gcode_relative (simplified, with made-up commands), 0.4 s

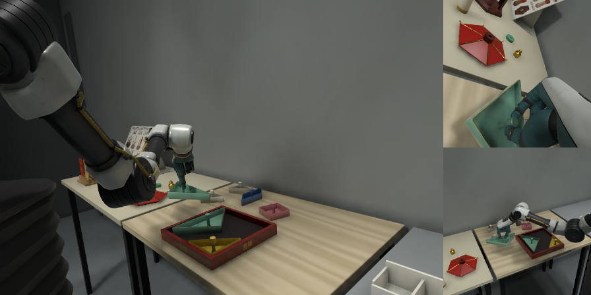R 628 -300 112, 11 -6 -99, 96 27 9, 4, tips 16 32 124, 16 58 126, 7 45 62, -10 43 56, -22 42 51. Base. Camera -392 -458 408, 99 1 -17, -1 -100 -9

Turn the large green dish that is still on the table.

G91 G1 X0.4 Y0.3 Z-2.6 A-0.7 B0.0 C0.0 S0.0
